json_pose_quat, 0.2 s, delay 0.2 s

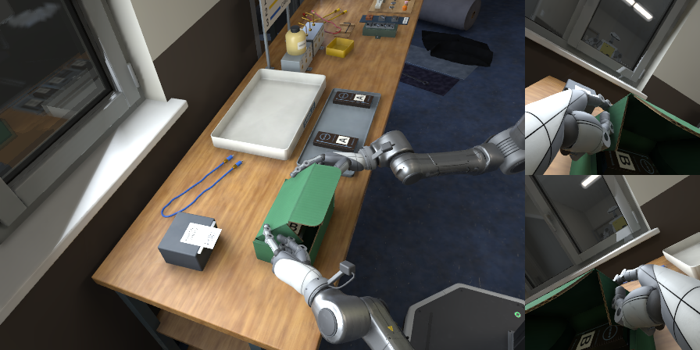R 573 -13 900, 29 89 -36, 95 -25 17, 0, tips 27 85 103, 33 121 130, 5 43 70, -11 41 63. L 577 147 899, 25 -90 -36, -97 -20 -17, 0, tips 27 -85 104, 33 -121 130, 5 -43 70, -11 -41 64. Base. Camera 363 619 1644, 35 -61 -71, -92 -38 -12
{"right": {"position": [0.573, -0.013, 0.900], "rotation": [0.289, -0.623, -0.540, -0.487], "gripper": 0.000, "thumb": [0.027, 0.085, 0.103], "index": [0.033, 0.121, 0.130], "middle": [0.005, 0.043, 0.070], "ring": [-0.011, 0.041, 0.063]}, "left": {"position": [0.577, 0.147, 0.899], "rotation": [0.302, 0.608, -0.557, 0.479], "gripper": 0.000, "thumb": [0.027, -0.085, 0.104], "index": [0.033, -0.121, 0.130], "middle": [0.005, -0.043, 0.070], "ring": [-0.011, -0.041, 0.064]}, "base": [0.000, 0.000, 0.000]}

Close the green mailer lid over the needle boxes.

{"right": {"position": [0.566, -0.022, 0.906], "rotation": [0.341, -0.638, -0.570, -0.388], "thumb": [0.027, 0.084, 0.103], "index": [0.029, 0.115, 0.132], "middle": [0.006, 0.043, 0.070], "ring": [-0.010, 0.041, 0.064]}, "left": {"position": [0.571, 0.155, 0.906], "rotation": [0.351, 0.622, -0.588, 0.380], "thumb": [0.026, -0.083, 0.105], "index": [0.029, -0.116, 0.132], "middle": [0.006, -0.043, 0.069], "ring": [-0.010, -0.041, 0.063]}}
